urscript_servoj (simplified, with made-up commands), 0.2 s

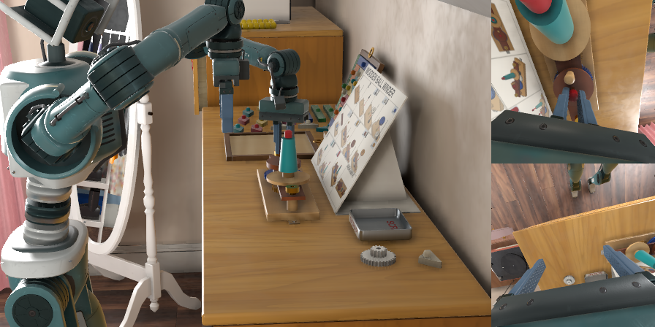R joints 134 50 -102 105 -57 104 -124, 381 -224 1296, 0 -1 -100, 0 100 -1, 110. L joints 111 26 -110 80 -70 83 -66, 529 136 1132, 0 1 -100, -90 43 0, 17. Torso joints 500. Base. Camera 333 -1754 1660, 5 96 -28, 100 -6 -1
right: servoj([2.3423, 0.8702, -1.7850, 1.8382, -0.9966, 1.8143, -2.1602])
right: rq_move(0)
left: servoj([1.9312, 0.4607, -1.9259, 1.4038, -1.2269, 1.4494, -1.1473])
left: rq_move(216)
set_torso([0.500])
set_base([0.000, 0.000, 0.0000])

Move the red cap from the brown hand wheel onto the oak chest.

right: servoj([2.2985, 0.7447, -1.7698, 1.7484, -0.9995, 1.7800, -2.1360])
left: servoj([1.9581, 0.4877, -1.9138, 1.3890, -1.2134, 1.4923, -1.1841])
left: rq_move(255)
set_base([0.000, 0.000, 0.0001])
